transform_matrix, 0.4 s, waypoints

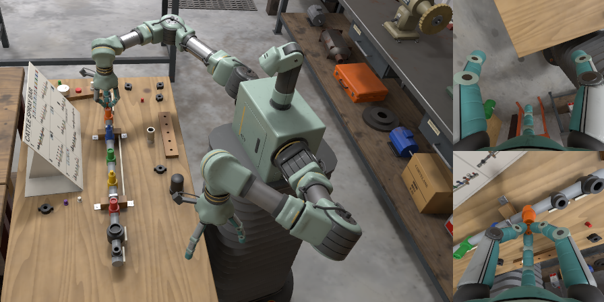R 470 -481 1009, 0 0 -100, -93 -37 0, 7, tips 0 -11 146, 10 6 146, -10 5 146. L 380 326 1215, 0 0 -100, 0 -100 0, 142, tips 0 82 147, 71 -41 147, -71 -41 147. Base. Camera 709 892 2154, -36 -61 -70, -91 39 13
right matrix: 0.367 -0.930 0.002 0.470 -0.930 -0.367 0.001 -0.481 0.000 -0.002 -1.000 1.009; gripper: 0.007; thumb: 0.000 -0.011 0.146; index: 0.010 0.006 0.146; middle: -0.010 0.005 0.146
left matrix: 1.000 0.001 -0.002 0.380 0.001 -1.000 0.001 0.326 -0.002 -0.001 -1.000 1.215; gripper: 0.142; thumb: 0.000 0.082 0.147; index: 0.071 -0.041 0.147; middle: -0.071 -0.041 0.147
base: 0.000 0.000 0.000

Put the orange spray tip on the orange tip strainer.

right matrix: 0.367 -0.930 0.001 0.469 -0.930 -0.367 0.001 -0.482 0.000 -0.002 -1.000 1.002; gripper: 0.000; thumb: 0.000 -0.003 0.142; index: 0.000 0.000 0.140; middle: -0.001 0.000 0.140
left matrix: 1.000 0.001 -0.003 0.381 0.001 -1.000 0.000 0.326 -0.003 0.000 -1.000 1.215
